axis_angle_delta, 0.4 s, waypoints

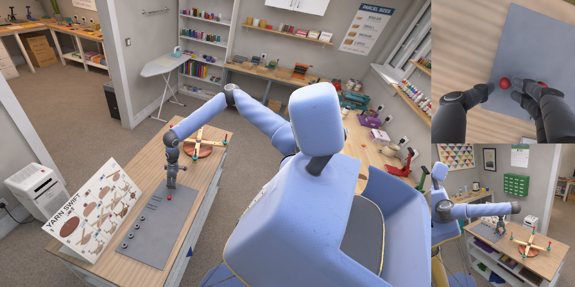R 682 -65 52, -1 0 -100, -57 82 0, 31, tips 0 -27 176, 15 26 178, -15 26 178. Base. Camera 89 475 1093, 40 -65 -65, -78 -61 13

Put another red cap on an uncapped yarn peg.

position: 0.0 0.0 -2.2; rotation: -0.78 0.61 0.10 0.6; gripper: 3.1; thumb: 0.0 0.0 0.0; index: 0.0 -0.1 0.0; middle: 0.0 0.0 0.0
base: 0.0 0.0 0.0
